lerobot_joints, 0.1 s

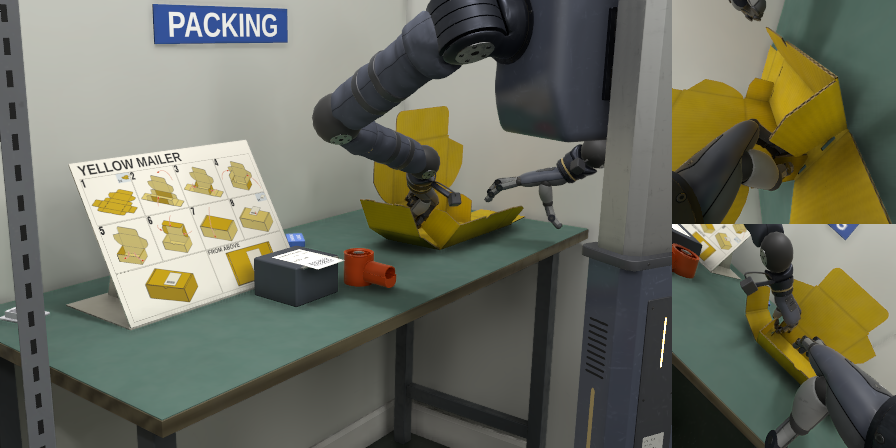R joints 38 69 -87 121 -11 -23 72, 405 -185 81, 22 17 -96, 76 59 28, 96, tips 15 -36 106, 21 130 107, 4 130 109, -13 131 104, -31 125 83. L joints 58 19 -97 81 14 -42 23, 583 -3 41, 48 25 -84, -45 90 1, 0, tips 15 -41 123, 24 -53 126, 6 -51 123, -10 -43 56, -22 -42 51. Torso joints 760. Base. Camera -991 974 486, 87 -43 -23, -44 -90 0
{"right_j1.pos": 37.8, "right_j2.pos": 68.7, "right_j3.pos": -86.9, "right_j4.pos": 121.0, "right_j5.pos": -11.3, "right_j6.pos": -22.9, "right_j7.pos": 71.7, "right_grip.pos": 100, "right_thumb_x.pos": 14.8, "right_thumb_y.pos": -36.2, "right_thumb_z.pos": 105.8, "right_index_x.pos": 20.7, "right_index_y.pos": 129.8, "right_index_z.pos": 106.9, "right_middle_x.pos": 3.6, "right_middle_y.pos": 130.1, "right_middle_z.pos": 108.5, "right_ring_x.pos": -12.7, "right_ring_y.pos": 130.6, "right_ring_z.pos": 104.3, "right_little_x.pos": -31.1, "right_little_y.pos": 125.3, "right_little_z.pos": 83.0, "left_j1.pos": 58.3, "left_j2.pos": 18.6, "left_j3.pos": -97.1, "left_j4.pos": 81.2, "left_j5.pos": 14.0, "left_j6.pos": -41.8, "left_j7.pos": 23.2, "left_grip.pos": 0, "left_thumb_x.pos": 15.3, "left_thumb_y.pos": -40.9, "left_thumb_z.pos": 123.1, "left_index_x.pos": 23.8, "left_index_y.pos": -52.9, "left_index_z.pos": 125.6, "left_middle_x.pos": 6.0, "left_middle_y.pos": -51.2, "left_middle_z.pos": 123.3, "left_ring_x.pos": -9.9, "left_ring_y.pos": -43.0, "left_ring_z.pos": 56.1, "left_little_x.pos": -21.8, "left_little_y.pos": -41.6, "left_little_z.pos": 50.7, "t1.pos": 759.9, "forward.pos": 0.0, "left.pos": 0.0, "turn_left.pos": 0.0}

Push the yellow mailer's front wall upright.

{"right_j1.pos": 36.7, "right_j2.pos": 66.8, "right_j3.pos": -81.6, "right_j4.pos": 115.5, "right_j5.pos": -11.7, "right_j6.pos": -24.1, "right_j7.pos": 76.1, "right_grip.pos": 100, "right_thumb_x.pos": 14.8, "right_thumb_y.pos": -36.2, "right_thumb_z.pos": 105.7, "right_index_x.pos": 20.8, "right_index_y.pos": 129.8, "right_index_z.pos": 106.9, "right_middle_x.pos": 3.7, "right_middle_y.pos": 130.2, "right_middle_z.pos": 108.5, "right_ring_x.pos": -12.7, "right_ring_y.pos": 130.6, "right_ring_z.pos": 104.3, "right_little_x.pos": -30.6, "right_little_y.pos": 125.0, "right_little_z.pos": 83.3, "left_j1.pos": 58.2, "left_j2.pos": 18.4, "left_j3.pos": -97.6, "left_j4.pos": 79.7, "left_j5.pos": 15.5, "left_j6.pos": -40.6, "left_j7.pos": 22.6, "left_grip.pos": 0, "left_thumb_x.pos": 19.3, "left_thumb_y.pos": -79.0, "left_thumb_z.pos": 100.1, "left_index_x.pos": 16.9, "left_index_y.pos": -28.1, "left_index_z.pos": 111.7, "left_middle_x.pos": 4.7, "left_middle_y.pos": -36.2, "left_middle_z.pos": 115.3, "left_ring_x.pos": -10.0, "left_ring_y.pos": -42.9, "left_ring_z.pos": 56.0, "left_little_x.pos": -21.1, "left_little_y.pos": -40.8, "left_little_z.pos": 51.4, "t1.pos": 759.5, "forward.pos": 0.0, "left.pos": 0.0, "turn_left.pos": 0.0}
